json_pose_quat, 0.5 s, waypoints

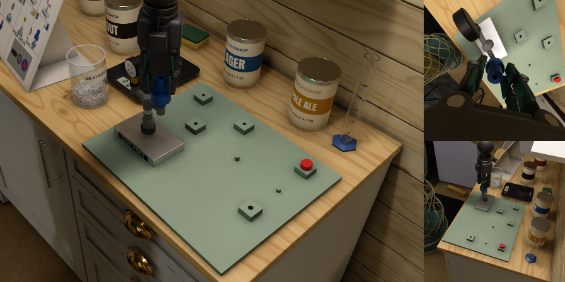R 736 -321 214, -1 0 -100, 60 -80 -1, 39. Camera 123 -903 827, 60 43 -68, 63 -77 6
{"arm": {"position": [0.736, -0.321, 0.214], "rotation": [0.004, -0.948, -0.319, 0.004], "gripper": 0.039}}

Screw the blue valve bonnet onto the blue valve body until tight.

{"arm": {"position": [0.736, -0.321, 0.215], "rotation": [0.004, -0.924, -0.383, 0.005], "gripper": 0.020}}
